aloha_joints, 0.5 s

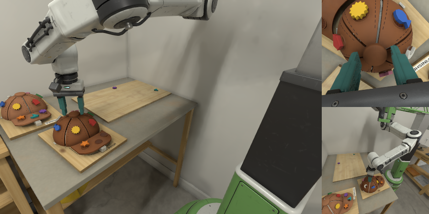R joints -114 86 116 93 -84 -64 40, 496 425 970, 0 1 -100, 36 93 1, 50. Torso joints 581. Base. Camera -128 496 1304, 69 -56 -47, -59 -80 8
[-1.994, 1.506, 2.027, 1.618, -1.467, -1.114, 0.701, 0.53, 0.581, 0.000, 0.000, 0.000]

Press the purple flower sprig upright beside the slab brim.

[-1.886, 1.544, 2.008, 1.708, -1.469, -1.137, 0.558, 0.41, 0.578, 0.000, 0.000, 0.000]
